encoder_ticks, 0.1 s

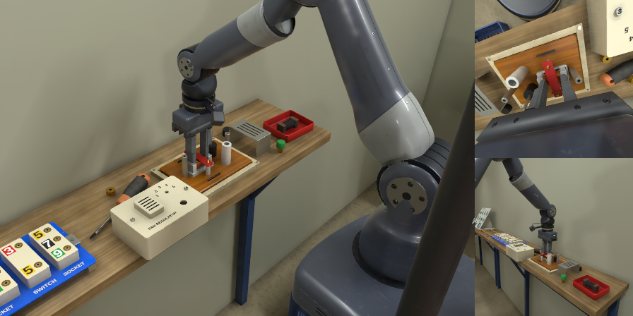R joints -11 44 84 0 52 4, 533 98 59, 1 1 -100, -12 99 1, 29. Torso joints 525. Base. Camera -242 671 720, 61 -55 -57, -64 -76 4
1917,2550,2999,2053,2634,2097,29,525,0,0,2048

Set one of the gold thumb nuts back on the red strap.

1918,2525,2995,2052,2665,2091,34,525,0,0,2048
